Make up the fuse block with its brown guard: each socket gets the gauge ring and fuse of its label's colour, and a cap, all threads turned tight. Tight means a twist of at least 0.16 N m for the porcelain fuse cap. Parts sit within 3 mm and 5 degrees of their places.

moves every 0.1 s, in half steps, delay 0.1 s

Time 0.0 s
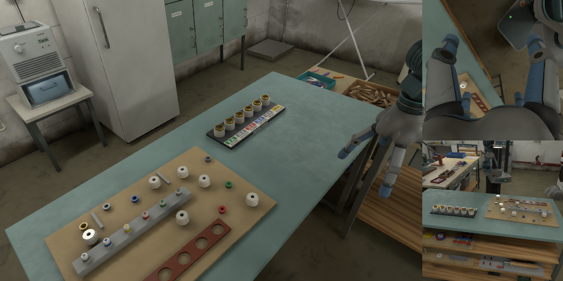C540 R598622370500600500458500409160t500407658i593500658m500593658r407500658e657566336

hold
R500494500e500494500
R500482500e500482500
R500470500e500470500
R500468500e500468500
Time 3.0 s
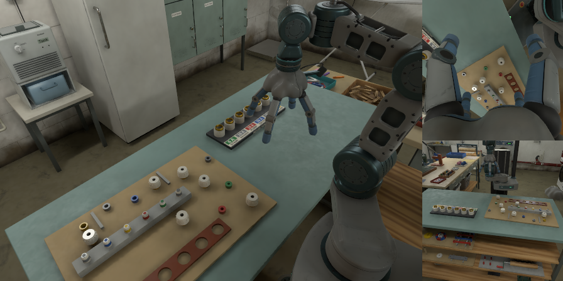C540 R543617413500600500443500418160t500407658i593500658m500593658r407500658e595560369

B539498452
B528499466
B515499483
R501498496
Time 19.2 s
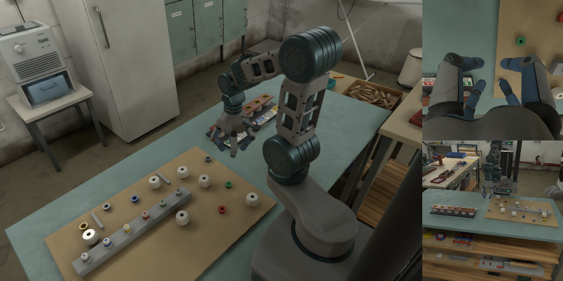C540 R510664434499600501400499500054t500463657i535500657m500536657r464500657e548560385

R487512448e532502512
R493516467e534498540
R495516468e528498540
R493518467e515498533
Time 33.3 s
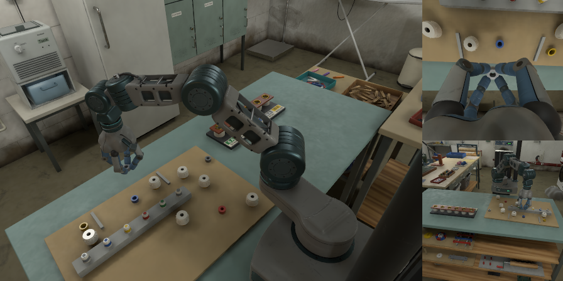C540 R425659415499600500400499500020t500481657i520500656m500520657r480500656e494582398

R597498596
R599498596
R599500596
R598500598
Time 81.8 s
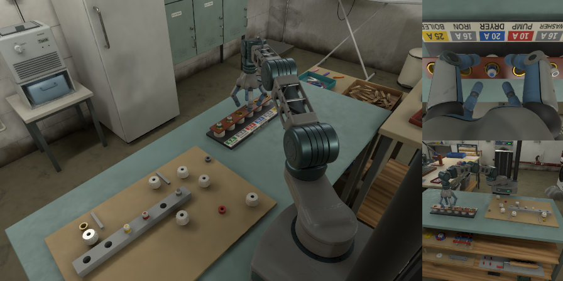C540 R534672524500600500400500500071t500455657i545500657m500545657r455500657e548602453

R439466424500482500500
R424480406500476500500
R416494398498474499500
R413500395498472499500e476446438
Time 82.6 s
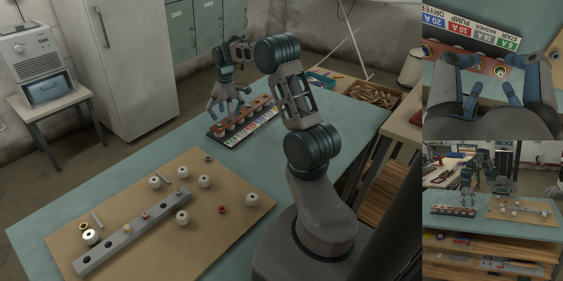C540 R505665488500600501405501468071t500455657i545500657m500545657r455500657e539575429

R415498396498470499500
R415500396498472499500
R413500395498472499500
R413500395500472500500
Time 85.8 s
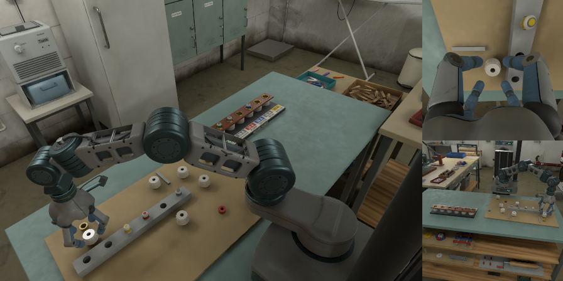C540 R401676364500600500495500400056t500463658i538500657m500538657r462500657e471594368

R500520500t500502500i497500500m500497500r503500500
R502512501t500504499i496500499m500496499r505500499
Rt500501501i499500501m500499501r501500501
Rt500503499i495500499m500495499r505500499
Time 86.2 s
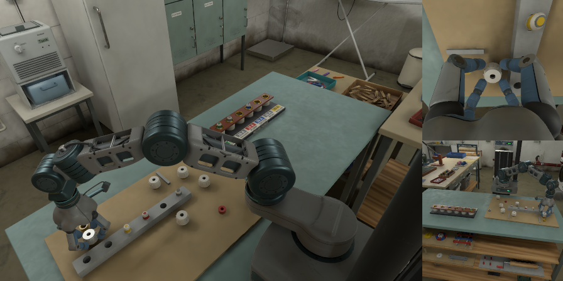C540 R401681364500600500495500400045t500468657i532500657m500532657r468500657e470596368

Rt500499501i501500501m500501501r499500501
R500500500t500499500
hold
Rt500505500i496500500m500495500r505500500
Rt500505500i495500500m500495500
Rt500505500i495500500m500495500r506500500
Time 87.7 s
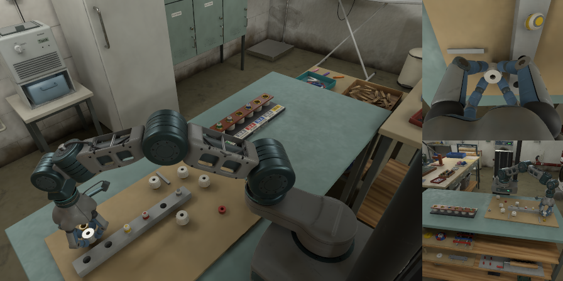C540 R401678364500600500495500400032t500475657i526500657m500526657r474500657e471595368

R510404514
R527402536500498500500i489500495m500488495r512500495
R549424563498496499500t500508496i488500494m500487494r514500494
R570458588498494499500t500509496i486500494m500485493r515500493
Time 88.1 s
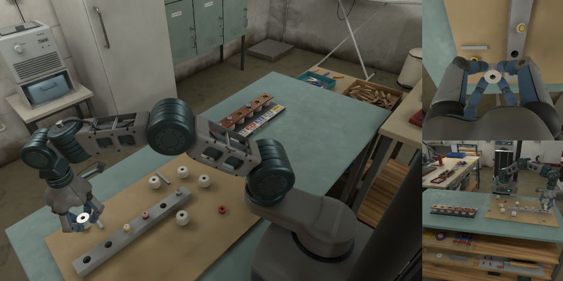C540 R403660367500600500496500400032t500475657i526500657m500526657r474500657e475587370

R579484602501494498500r516500493e573462568
R582496605501492498500e574466566
R582498605501492498500
R583500604499492497500t500508497i487500495m500486494r514500494
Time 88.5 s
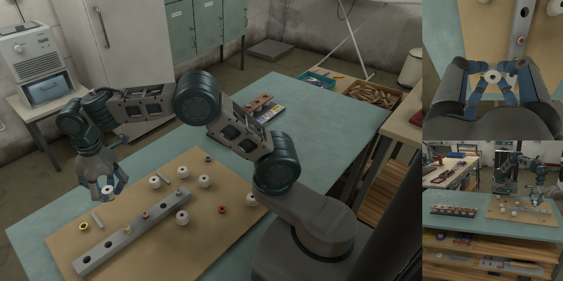C540 R419655386499600500500500400032t500475657i526500657m500526657r475500657e490578383

R583500604498492499500t500509496i486500494m500485493r516500493
R582500605500492500500
R582498605501492498500
R582498605501492498500
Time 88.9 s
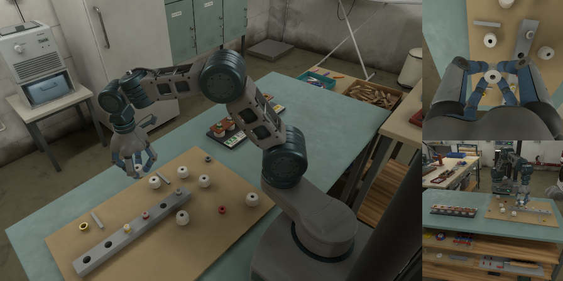C540 R434655405499600500506500400032t500475657i526500657m500526657r475500657e505572394

R582500605500492500500
R582500605500492500500
R583498604501492498500
R581498603501492498500
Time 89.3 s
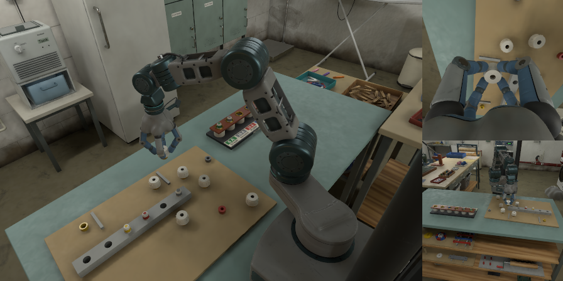C540 R453655430499600500513500401032t500475657i526500657m500526657r475500657e517569403

R582500605500494500500
R582500605500494500500
R582500605501492498500
R581500603501492498500
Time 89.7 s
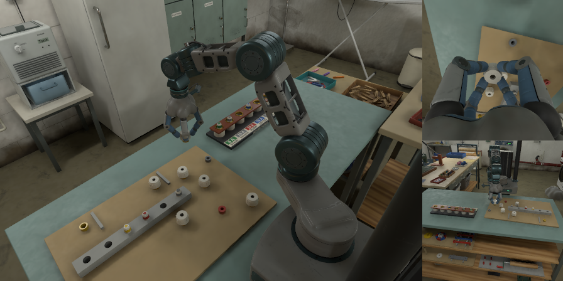C540 R471655452500600500518500402032t500475657i526500657m500526657r475500657e527569411

R579500602502492501500
R579500602502492501500
R574500594500494500500
R564504581500496500500
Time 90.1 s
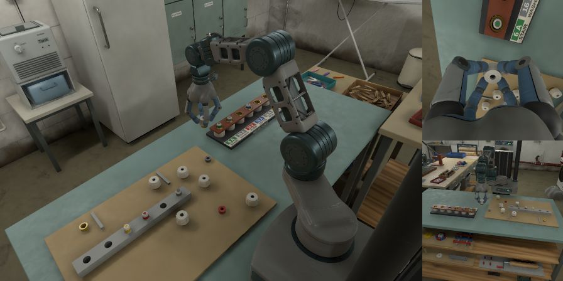C540 R488655473500600500524500403032t500475657i526500657m500526657r475500657e534572421

R550512566502496501500
R538522548503496499500
R523526530t500507497i488500495m499487494r513500494
R510526512t500506498i489500496m499489496r512500496
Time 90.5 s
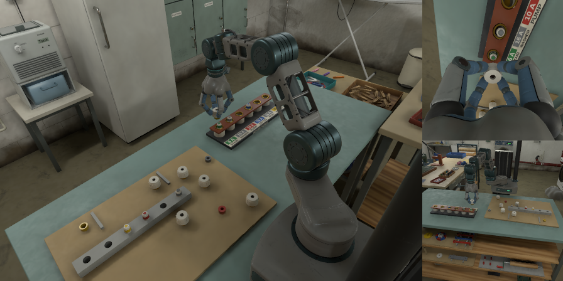C540 R499657487500600500527500404032t500475657i526500657m500526657r475500657e538576429

R503518503i490500496m499489496r511500496
Rt500506498m499489496
Rm499489495
hold
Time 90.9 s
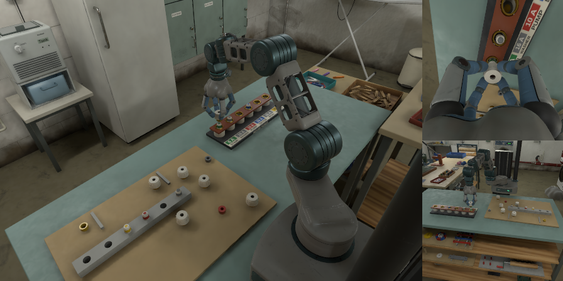C540 R500661489500600500527500404032t500475657i526500657m500526657r474500658e537577430

hold
R499514497500508500500e505508504
R497530497499514502500e504510508
R499536497499512502500
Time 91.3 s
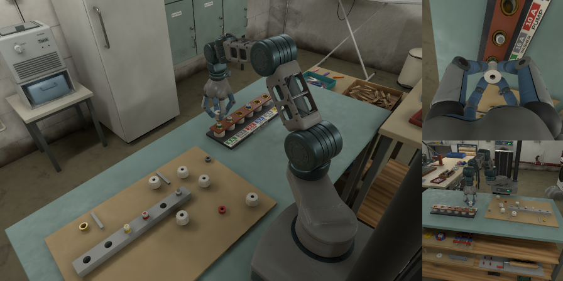C540 R500662489501600500525500403032t500475657i526500657m500526657r474500658e538578430

R499534497t500507497i489500495m499488495r513500494
R501528498t500506498i490500496m499489496r512500495
R502522501m499489496
R500514500m499489496
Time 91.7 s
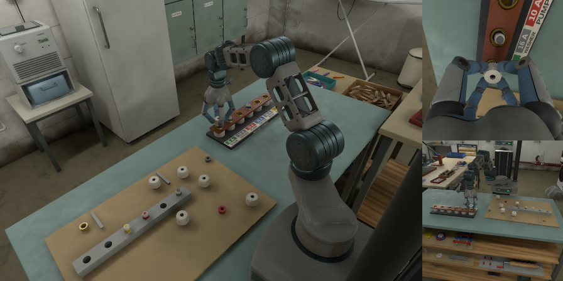C540 R500669488500600500520500402032t500475657i526500657m500526657r474500657e537579432

R498508499500504500500m499489495
R498504499500520500500m499489495r511500495
R499504497500542500500t500507497i488500495m499488495r513500495
R499502497500574500500t500508496i487500494m499487494r514500494
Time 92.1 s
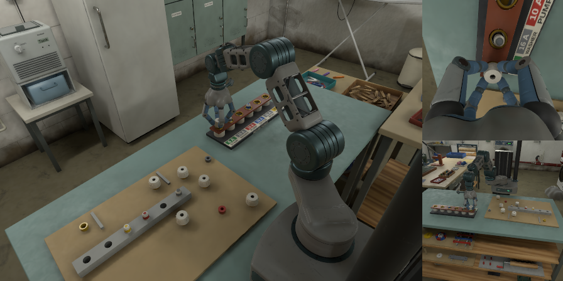C540 R500671489500600500518500402032t500474657i526500657m500526657r474500657e537580432

R500502500500600500500t500509496i485500494m499485494r516500493
R500502500498614499500m499485494
R500502500498616499500m499485494
R500502500500616500500m499485494
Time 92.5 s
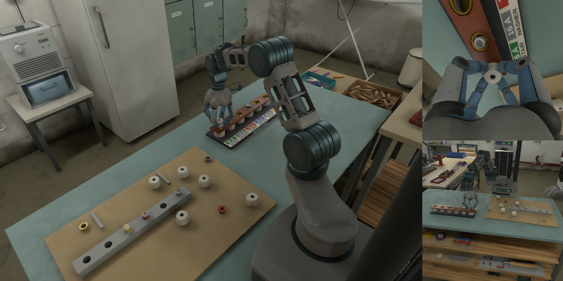C540 R500671489500600500452500412032t500475657i526500657m500526657r475500657e536579432

R498502499500616500500
R498502499500616500500
R500502500500616500500
R500502500500616500500
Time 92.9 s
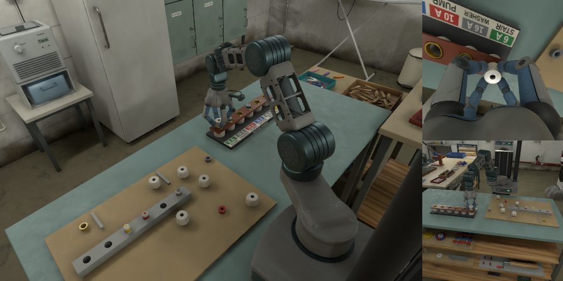C540 R500671489500600500403500477032t500475657i526500657m500526657r475500657e534578431

R500502500498616499500
R500502500498616499500
R501502498500616500500
R501502498500616500500m499485493
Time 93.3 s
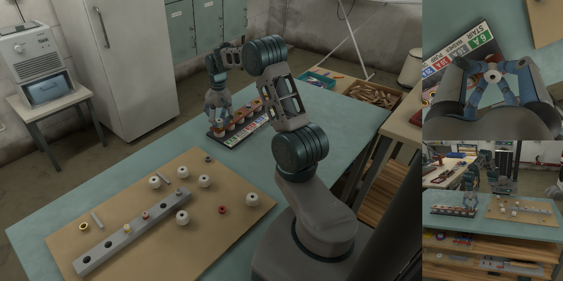C540 R500672489500600500417500556032t500475657i526500657m500526657r475500657e531577430

R501504498500616500500
R501502498500616500500
R501502498500616500500e494502498
R501502498500616500500m499485493
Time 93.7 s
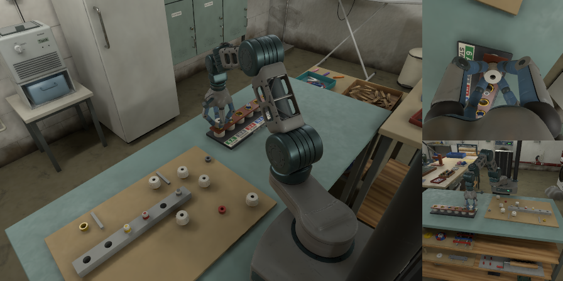C540 R500672488500600501487499599032t500475657i526500657m500526657r475500657e529577429

R501502498499616502500m499485493
R499502497499616502500m499485493
R501502498500616500500m499485493
R501502498498616499500m499485493
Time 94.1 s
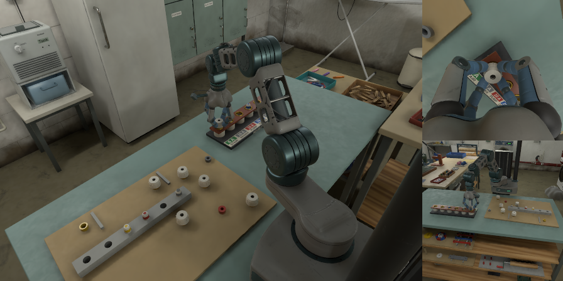C540 R500672488500600500565500576032t500475657i526500657m500526657r475500657e527577428

R501502498500616500500m499485493
R501502498500616500500m499485493
R499502497500616500500m499485493
R499502497500616500500i485500493m499485494
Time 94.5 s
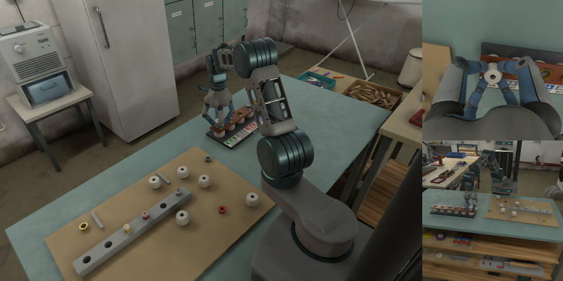C540 R500672489500600500600500503032t500475657i526500657m500526657r475500657e525577427

R499502497500608500500m499485494
R499502497500570500500m499485494
Rm499485493
Rm499485493
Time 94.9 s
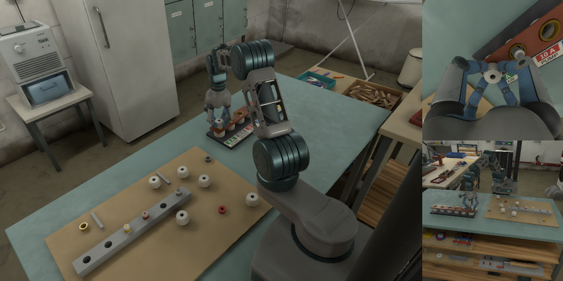C540 R500672489500600500578500437032t500475657i526500657m500526657r475500657e523578426

Rm499485494
Rm499485494
R501502498t500504498i492500497m499492497r508500497
R501502498498494499500t500499500i499500500m500500499r499500500
R501502498498482499500t500498500i502500500m500502500r498500500
R501502498500470500500t500496500i504500500m500504500r496500500
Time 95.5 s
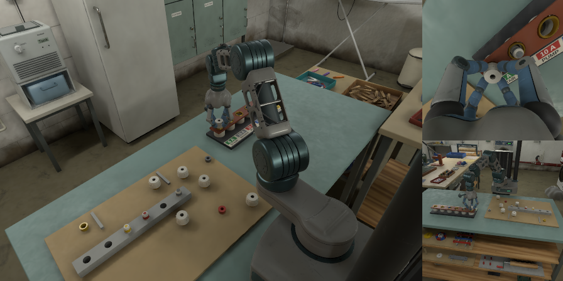C540 R500672489500600500577500436033t500474657i526500657m500526657r474500657e523578426

R500502500500446500500t500496500i504500500m500505500r496500500
R500500500500414500500i503500500m500504500
R500500500500392500500i502500500m500502500
R500498500500384500500t500499500m500501500r498500500
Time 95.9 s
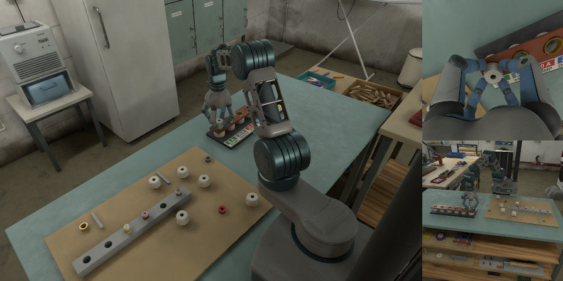C540 R500672488500600500592500461042t500470657i530500657m500530657r470500657e523578427

R499498502500384500500i501500500r498500500
R499500502500384500500t500499500i501500500m500501500
R500500500500384500500
R501500498500384500500
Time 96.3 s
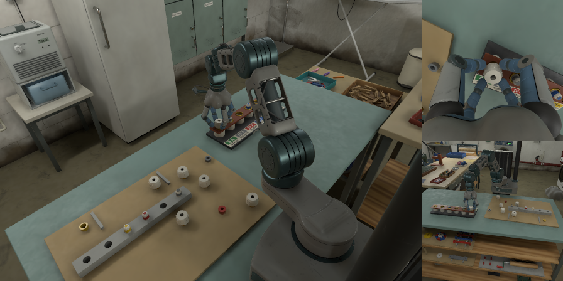C540 R500672488500600500586500551044t500468657i532500657m500532657r468500658e525577428

R500500500498384499500
R500500500498384499500
R500500500500386500500e518500509
R500500500500386500500
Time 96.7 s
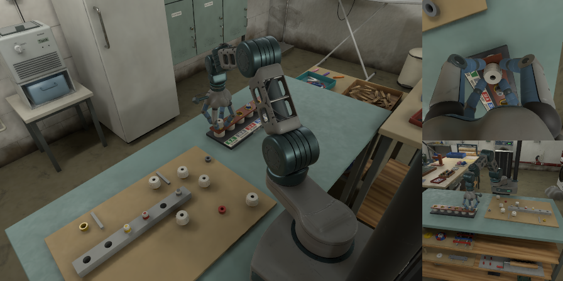C540 R500672488500600500520500598045t500468657i532500657m500532657r468500658e527577429

R502500501500384500500
R500500500498384499500
R500500500500384500500
R500498500500384500500
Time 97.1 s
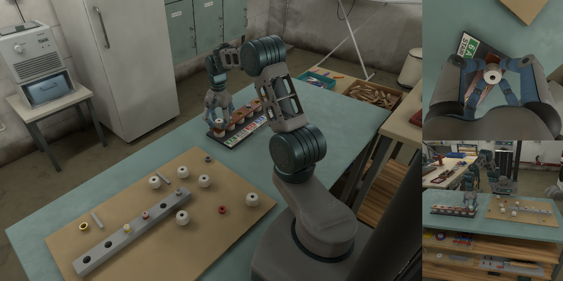C540 R500672488500600500441500580045t500468657i532500657m500532657r468500658e531577430

R500498500500384500500
R500500500500386500500
R500500500500386500500
R500500500500384500500
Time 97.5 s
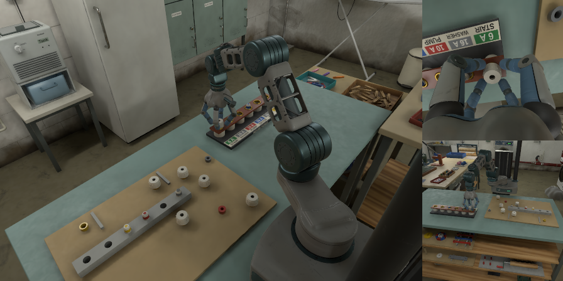C540 R500672488500600500401500510045t500468657i532500657m500532657r468500658e533578431

R498500499500384500500
R500500500500384500500
R500500500500384500500
R500500500500384500500
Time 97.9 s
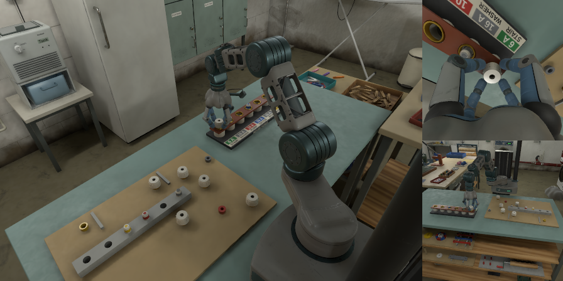C540 R500672488500600500426500433045t500468657i532500657m500532657r468500658e535579432

R500498500500386500500
R500498500500386500500
R501500498500410500500
R500500500502454501500
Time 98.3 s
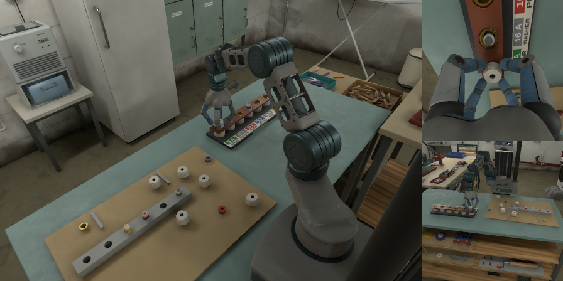C540 R500672488500600500500500400045t500468657i532500657m500532657r468500658e536580432

R500500500502486501500
hold
hold
R500500500500506500500t500504500i495500500m500496500r505500500
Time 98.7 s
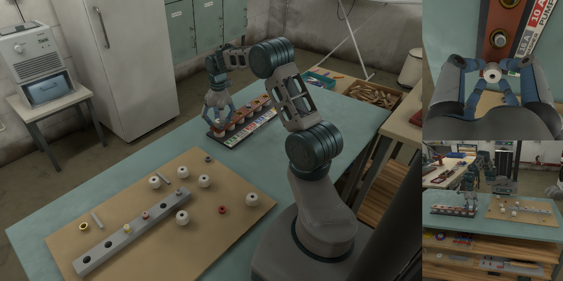C540 R500672488500600500521500402045t500468657i532500657m500532657r468500658e537580432

R500500500500512500500
R500500500500522500500i495500500m500496500r505500500
R500500500500538500500t500504500i495500500m500496500r505500500
R500500500500568500500i499500500m500496501r505500500
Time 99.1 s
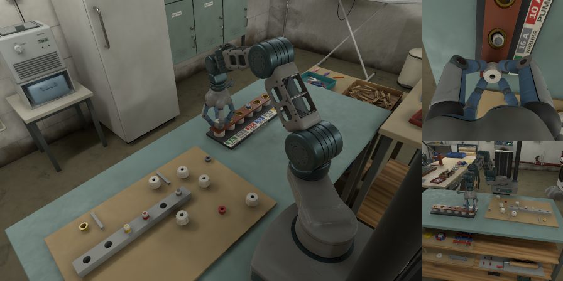C540 R500672488500600500515500401039t500471657i529500658m500529657r471500658e536580432

R500500500500598500500t500499500m500496500r501500499
R500500500500612500500t500501500i498500499m500499500r502500499
R500500500500616500500t500505498i492500497m500495497r508500497e497500501
R500500500500616500500t500509497i486500495m500490495r514500495
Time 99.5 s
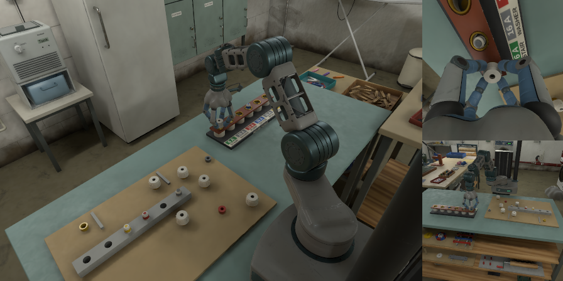C540 R500672488500600500452500412036t500471657i528500658m500526658r473500658e535579432

R502500501500616500500t500511495i483500493m500485493r517500493
R501500498500616500500t500510496m500486494
R501500498499616502500
R501500498499616502500
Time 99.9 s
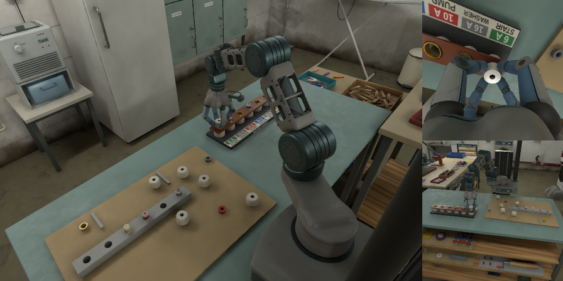C540 R500672489500600501403500477032t500474657i526500657m500525657r474500658e534578431

R501500498498616499500
R501500498498616499500
R501500498500616500500
R501500498500616500500
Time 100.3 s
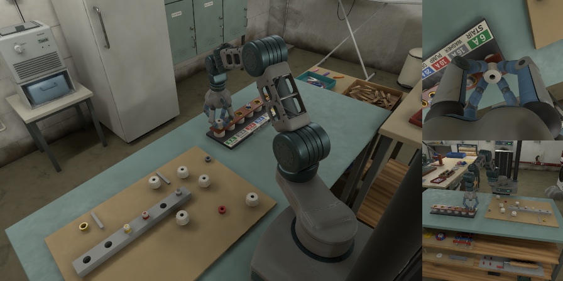C540 R500672489500600500418500557032t500474657i526500657m500525657r474500658e532578431

R501500498500616500500
R501500498500616500500
R499500497500616500500
R499500497499616502500
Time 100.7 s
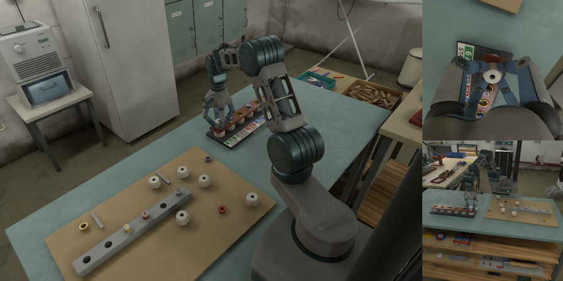C540 R500673489500600500487500599032t500474657i526500657m500525657r475500658e529577430

R499500497499616502500
R499500497500614500500
R499500497500614500500
R499500497500616500500
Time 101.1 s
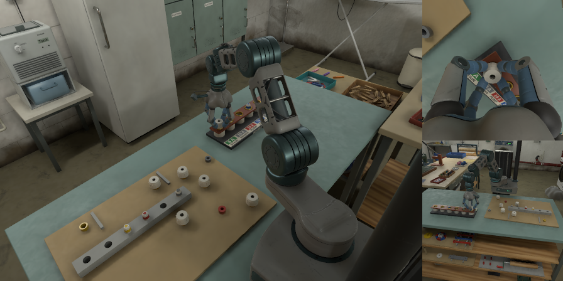C540 R500673489500600500565500576032t500474657i526500657m500525657r475500657e527577429

R499500497500616500500
R498500499500616500500
R498500499500616500500
R498500499500616500500
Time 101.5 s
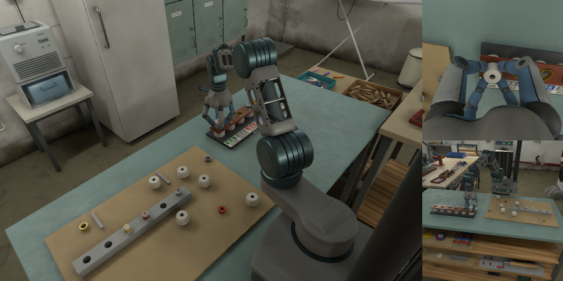C540 R500673489500600500600500503032t500474657i526500657m500525657r475500657e524578427

R498500499500608500500
R498500499500568500500
R498500499500526500500
hold
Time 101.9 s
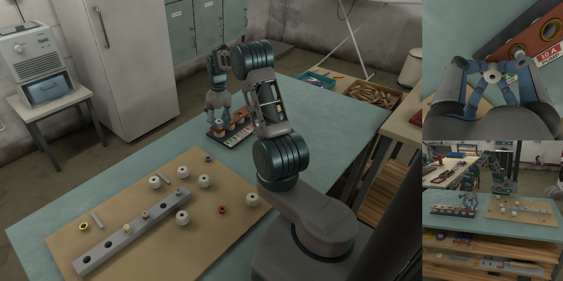C540 R500673488500600500580500440032t500474657i526500657m500525657r475500657e523578427

hold
R498500499501496498500t500507497i488499495m500490496r512499495
R498500499500490500500t500502499i496500498m500496498r504500498
R498500499500478500500t500499500i501500500m500501500r499500500
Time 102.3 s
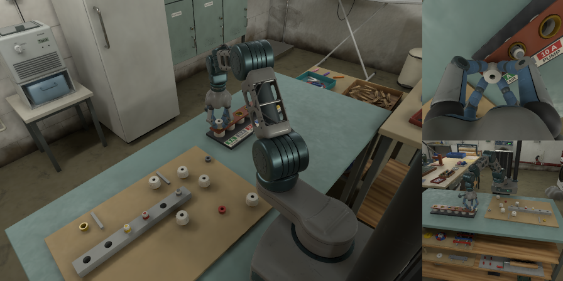C540 R500673488500600500577500436032t500474657i526500657m500525657r475500658e522578426

R500500500500460500500t500497500i503500500m500503500r497500500
R500500500500430500500t500495500i504500500m500505500r495500500
R500500500500402500500
R502500501500388500500t500498500i502500500
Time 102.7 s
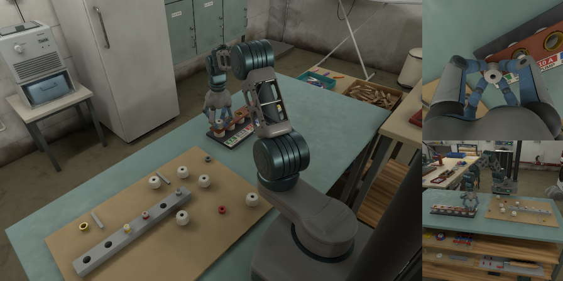C540 R500673488500600500592500462039t500471657i530500658m500529657r472500658e523578427

R500500500500384500500i502500500r497500500
R500498500500384500500m500501500e518496509
R500498500500384500500t500499500m500501500
R502500501500384500500
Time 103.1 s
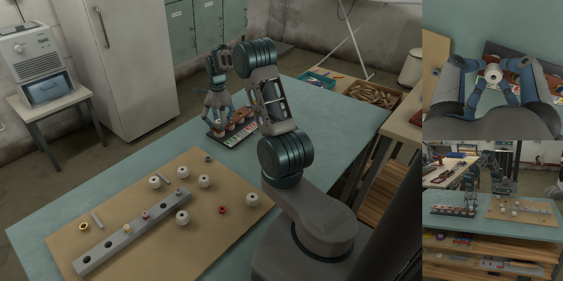C540 R500673488500600500591500542044t500468657i532500658m500531657r468500658e525577428

R500500500499384502500
R500500500500386500500
R502500501500386500500
R500500500498384499500
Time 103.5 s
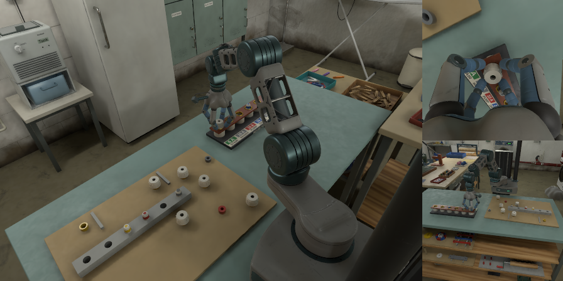C540 R500673488500600500530500595045t500467657i532500658m500532657r467500658e528577429

R500500500498384499500
R500500500500384500500
R500500500500384500500
R500500500500386500500
